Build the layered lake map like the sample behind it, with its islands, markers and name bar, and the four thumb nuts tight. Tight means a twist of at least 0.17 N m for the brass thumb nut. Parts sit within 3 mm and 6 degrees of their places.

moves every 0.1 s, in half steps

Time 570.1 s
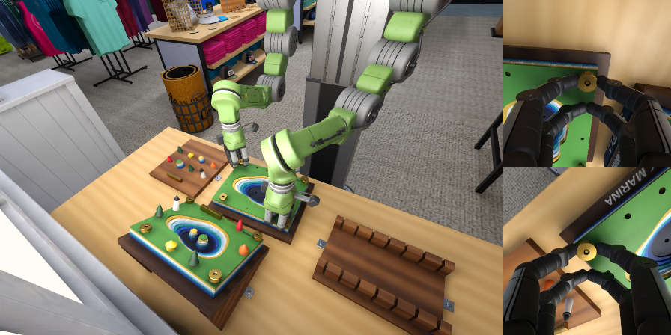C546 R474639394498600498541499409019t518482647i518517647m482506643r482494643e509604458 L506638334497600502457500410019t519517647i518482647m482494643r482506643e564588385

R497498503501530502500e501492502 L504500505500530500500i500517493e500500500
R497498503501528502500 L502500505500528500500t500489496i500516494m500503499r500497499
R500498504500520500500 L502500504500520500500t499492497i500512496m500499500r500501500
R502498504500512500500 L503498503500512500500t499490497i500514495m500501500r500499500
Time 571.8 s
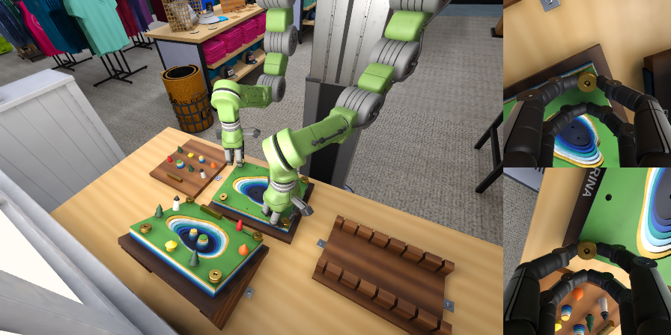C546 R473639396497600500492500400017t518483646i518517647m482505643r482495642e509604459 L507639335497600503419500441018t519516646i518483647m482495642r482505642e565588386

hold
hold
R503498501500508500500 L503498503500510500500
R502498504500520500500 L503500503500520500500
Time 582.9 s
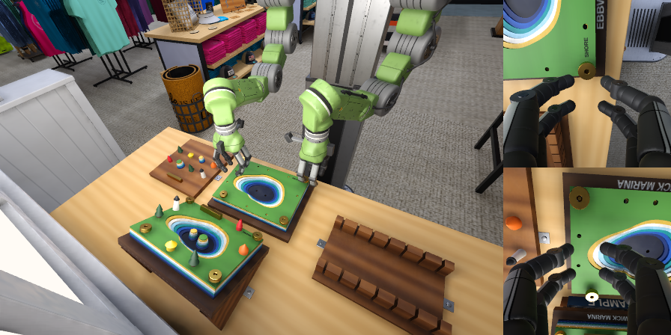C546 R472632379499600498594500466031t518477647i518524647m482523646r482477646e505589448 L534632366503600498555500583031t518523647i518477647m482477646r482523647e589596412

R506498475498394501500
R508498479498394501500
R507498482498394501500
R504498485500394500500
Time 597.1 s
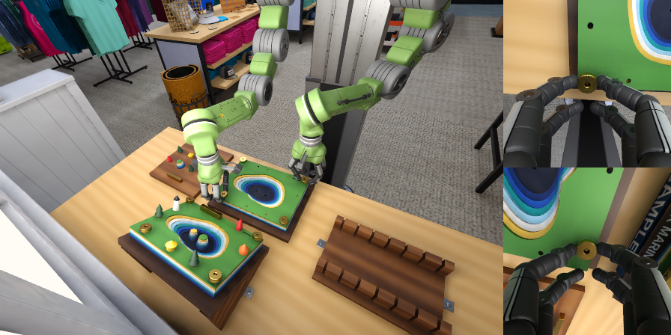C546 R460638360497600501469500405021t518481647i518518647m482514646r482488645e495589428 L532638372502600504417499556019t519518647i518482647m482490644r482510644e593584415

R509498516500612500500t501502499r500497500 L514498492498612501500t499492498i500512496m500503499r500497499
R510498513500608500500i500497499r500499500 L511498491498608501500t500494498i500509497m500498501r500502501
R511498510500588500500t500505498i500493498m500497499r500503499 L509500490500588500500t500495499i500508498m500495502r500505502
R508498508500566500500t500509497i500488496m500492497r500508497 L506500493500566500500t500496498i500506498m500494502r500506502
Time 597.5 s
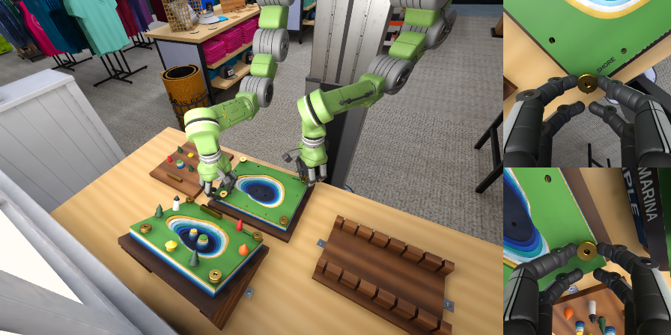C546 R462638362498600503414500448021t518482646i518519647m482514645r482487645e496591429 L533638370503600501474499597020t519518647i518482647m482489644r482511644e593580415

R504500505500536500500t500512496i500482493m500486495r500514495 L503498497500536500500t500496499i500505499m500495502r500505502
Rt500512496i500481493e500486500 Lt500497499i501504499m500496501r500504501e499520498
Rt500510496i500485494m500495498r500505498 Lt500495499i501506498m500499500r500501500e497522499
Rt500508497i500489496m500500501r500499500 Li501507497m500501499r500499499
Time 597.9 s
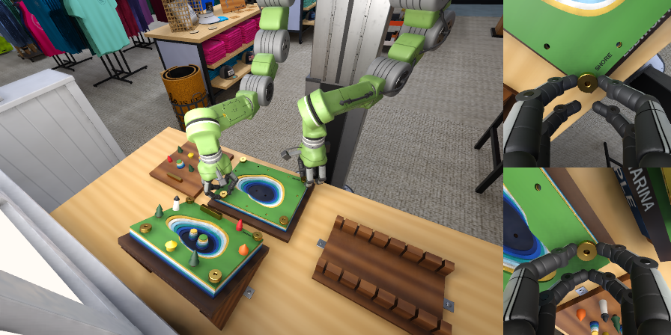C546 R462639362498600503410500457019t518482646i518517647m482507643r482495643e496590429 L534638369503600501484499599021t519518647i518482647m482485645r482515645e593582415

Rt500505498i500492497m500503501r500497501 Lt500494498i501508497m500503499r500497499
Rt500504499i500494498m500503501 Lt500495498i501507498m500502499
Rt500501500i500498500m500500499r500501500 Lt500498499i500502499m500500501r500500501
Rt500500499i500501500 Lt500501500i500499500m500498501r500502501
Rt500499500m500499500r500500499 Lt500501500i500498500m500497501r500504501
Rt500499500i500501500m500501500r500499500 Lt500502500i500498500m500496500r500504500
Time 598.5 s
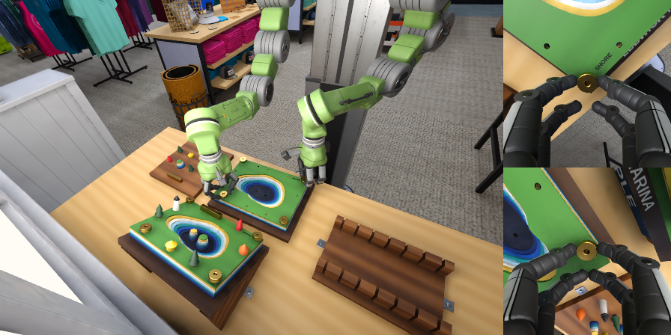C546 R462638363498600503410500457023t518481646i518519647m482509643r482493643e496590429 L534638369503600501484499599024t519520647i518480647m482485646r482515646e593582415

Rt500498500i500502500m500502500r500497500 Lt500503500i500497500m500496500r500504500
Rt500495500i500505500m500508501r500492501 Lt500504500i500496500m500494500r500505500
Rm500511502r500488502 Lm500495501r500505501
Rt500498501i500503500m500511503r500488503 Lm500495501r500505501
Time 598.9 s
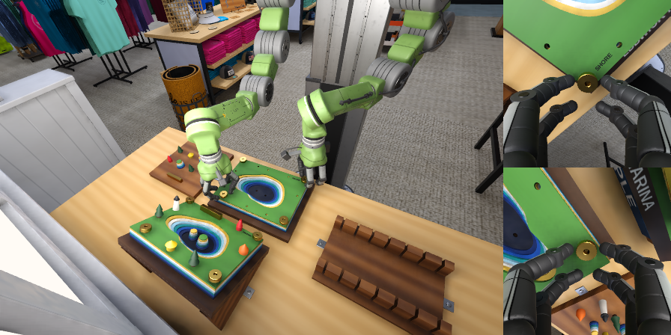C546 R462639363498600503410500457032t518476646i518524647m482517644r482484644e496590429 L533638369503600501484499599031t519524647i518477647m482479646r482520646e593582415

Rr500491502
Rt500501500m500505501
Rm500503501r500497501
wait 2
Rr500499500
hold
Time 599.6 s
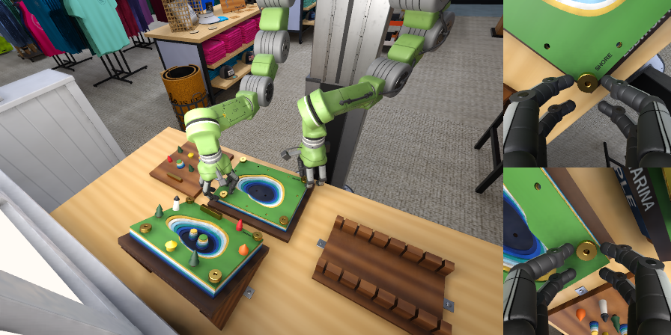C546 R462638362498600503410500457031t518477647i518524647m482523647r482477647e496590429 L533638369503600501484499599032t519524647i518476647m482477646r482523646e593582415

R501496502500496500500 L501500502500498500500
R498496501500478500500 L502498504500478500500
R497498497500454500500 L500498509500452500500
R493498494500424500500 L497498512500422500500
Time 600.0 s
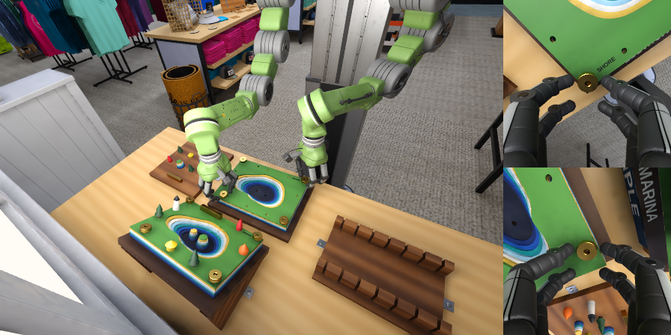C546 R462638362498600502423500437031t518477647i518524647m482523647r482476647e496590429 L533638370503600502460499592032t519524647i518476647m482477646r482523646e593583415

R491498491500400500500 L493498514500402500500
R493498490500390500500 L490498513500392500500
R494498487500390500500 L490500511499388498500
R499498487500388500500 L486500508500388500500
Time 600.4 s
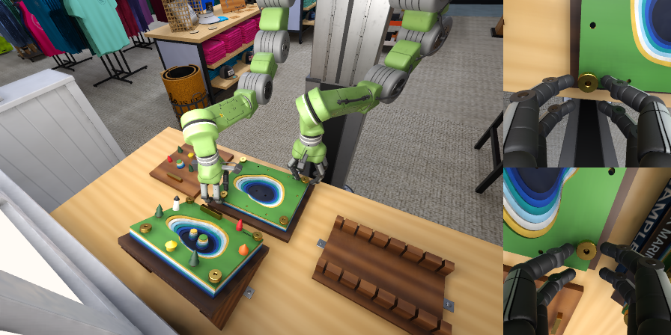C546 R460638359497600501492500400031t518477647i518524647m482523647r482476647e495588428 L531638373501600503406500535032t519524647i518476647m482477646r482523646e593587415

R502498486498388501500 L485498505500388500500
R507498486498388501500 L486498502502388499500
R508498488500390500500e500482496 L487500499500388500500
R511498491500390500500e500478496 L488500497500390500500
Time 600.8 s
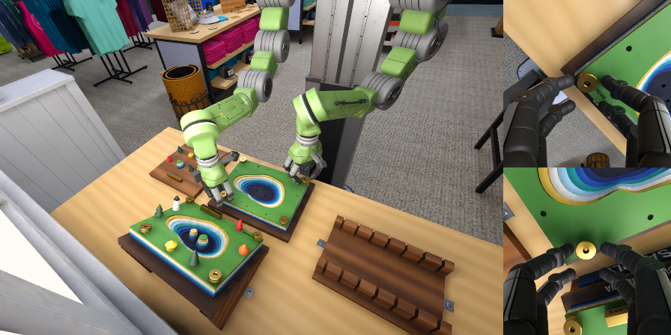C546 R461638356498600498568500426031t518477647i518524647m482523647r482476647e495585427 L527638372498600503411500455032t519524647i518476647m482477646r482523646e591592414

R514498492500388500500e503486497 L488498492500388500500
R515500495498388501500e504490500 L491498489502388499500
R516498497498390501500e504490500 L494498487502390499500e490508493
R516496502500388500500 L496498486500388500500
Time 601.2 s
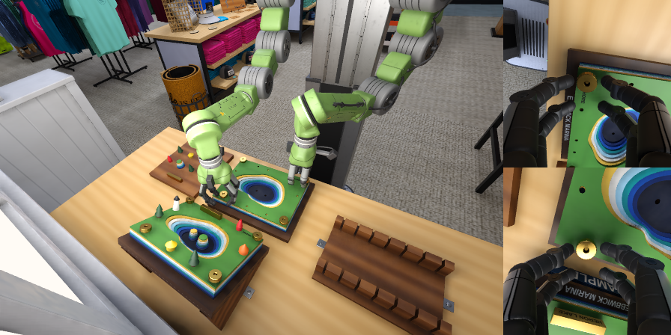C546 R464638354500600496599500489031t518477647i518524647m482523647r482476647e496582427 L525638370496600502462500407032t519524647i518476647m482477646r482523646e589595412

R517498503501388502500 L499500487499388498500
R517500508500388500500 L503500488500388500500
R516498511500388500500 L505498487500388500500
R512498512500388500500 L508498488500388500500
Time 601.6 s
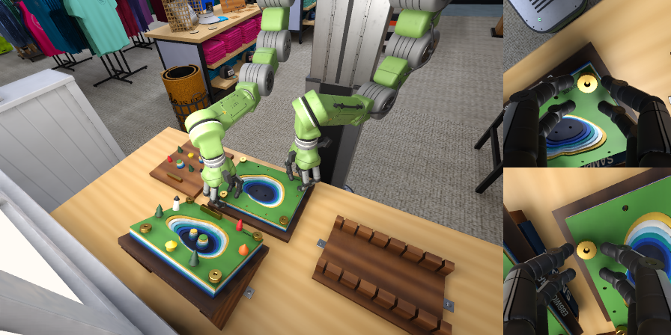C546 R467638356503600498568500573031t518477647i518524647m482524647r482476647e497580428 L526638367497600498551500414032t519524647i518476647m482477646r482523646e588599411

R510498513500388500500 L510500489500388500500
R507500516500388500500 L514500492500388500500
R504498518500388500500 L515498493502388499500
R502500519500388500500e499494503 L516498497502388499500e502496499
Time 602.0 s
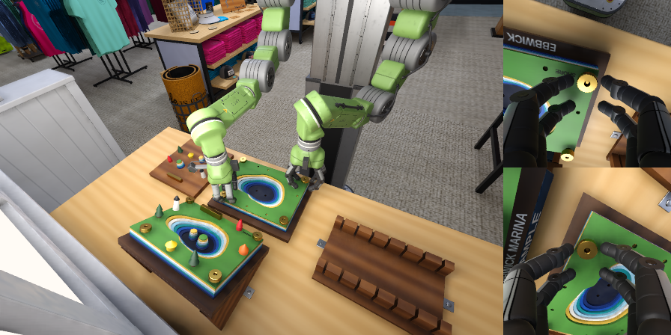C546 R468638359504600500493500600031t518477647i518524647m482524647r482476647e498578429 L528638364499600497598501480032t519524647i518476647m482477646r482523646e587602411

R498498516500388500500 L517500499499388498500
R494498516498388501500 L518500505499388498500
R492500517500388500500 L515500509500388500500
R490500513500388500500 L513500510500390500500
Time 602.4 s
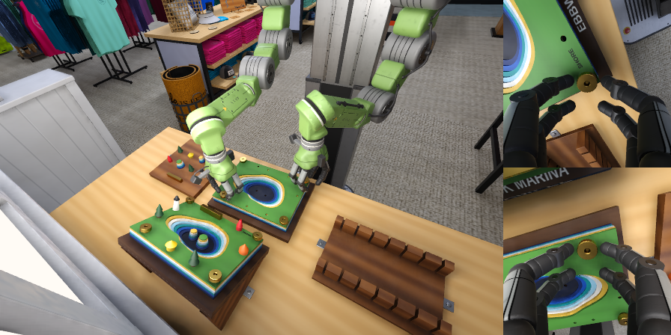C546 R467638362502600503422500562031t518477647i518524647m482524647r482476647e498576431 L532638365502600497581500559032t519524647i518476647m482477646r482523646e588602411

R487500510500392500500t500503500i500496500m500497500r500503500 L511500510500394500500t500496499i500504499m500502500r500498500
R490500507500412500500t500505500i500494500m500495500r500505500 L509500511500412500500t500494499i500506499m500505500r500496500
R493498503500436500500m500495500 L507500510500434500500t500494500r500496500
R496498502500466500500t500501500i500498499m500498500r500502500 L503498507500466500500i500504500m500504500r500496500
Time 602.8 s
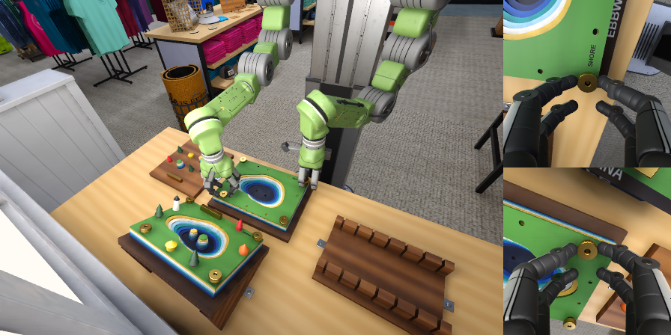C546 R465638363501600504400500509023t518481647i518520647m482519647r482481647e497573431 L533638367503600499535500594023t519519647i518481646m482481646r482519646e589603412

R499498503500488500500t500508497i500486495m500487496r500512496e499484498 L502498504t500491497i500512496m500512496r500487496e503470503
Rt500519491i500471486m500473487r500527487 L501500502500498500500t500479490i500529486m500528486r500472486
R503498501500504500500t500526487i500462479m500465480r500535480 L500500500500504500500t500474486i500536479m500533480r500467480
R504498500498524501500t500523489i500466481m500478487r500522487 L499498498500524500500t500480490i500529485m500518490r500482490
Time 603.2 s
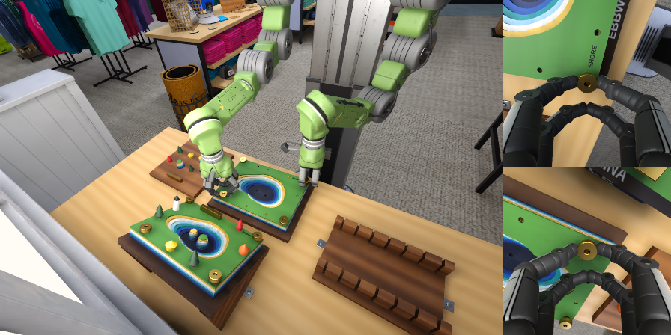C546 R465638363501600504400500510018t518484645i518517646m482505641r482495641e497571431 L533638367503600499537500593018t519517646i518483645m482495640r482505640e589603412

R509498500498548501500t500521491i500468484m500484492r500516492 L498498495500548500500t500481492i500526489m500513495r500488495
R512498497500576500500t500518492i500472487m500487494r500513494 L494498492500576500500t500484494i500523491m500510497r500491497
R513496494500598500500t500517493i500474488m500489495r500511495 L491498491501600502500t499485494i500521492m500508497r500492497
R514498492500610500500t500515494i500476490m500491496r500509496 L488498492501610502500t499487495i500519493m500506498r500494498
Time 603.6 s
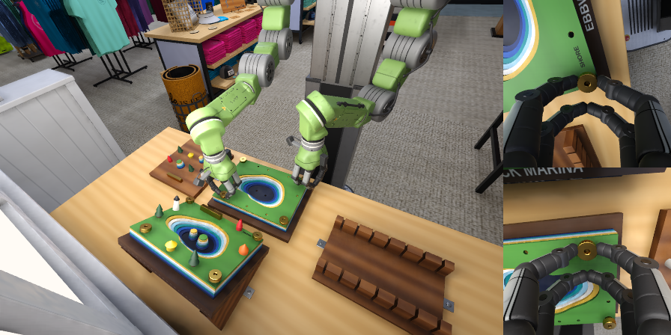C546 R467638362502600503423500564018t518483646i518517646m482505642r482494641e498574431 L532638365502600498583500556019t519517646i518483646m482495642r482506642e588601411

R513498490500614500500t500514495i500478491m500493497r500507497 L487498495498612501500t500490497i500514496m500501500r500498500
R510498487500612500500t500512496i500480492m500495498r500505498 L486498498498612501500t500492498i500511497m500498501r500501501
R507498486500612500500t500511496i500482493m500496499r500504499 L486498502500612500500t500494498i500508497m500496501r500503501
R502498486500612500500t500509497i500484495m500498500r500502500 L486500504500612500500t500495498i500506498m500495502r500505502
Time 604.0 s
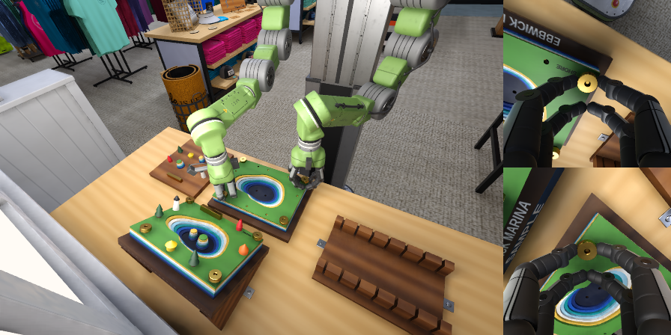C546 R468638359503600500496500600019t518483646i518518646m482506642r482494642e498577430 L528638365499600497597500476020t519518647i518482646m482492643r482508643e588599411

R501498487500612500500t500507498i500487496m500501501r500499501 L487500506501612502500t500496499i500505499m500495502r500506502
R498498486498612501500t501505498i500490497m500503501r500497501 L489500509501612502500t500497499i500504499m500495502r500505502
R494498487498614501500t501504499i500492498m500505502r500495502 L490500513498612501500i500504499m500496501r500504501
R491498489500614500500t500503499i500494498m500506502r500494502 L494500516498612501500t500498499i500504499m500497501r500503501
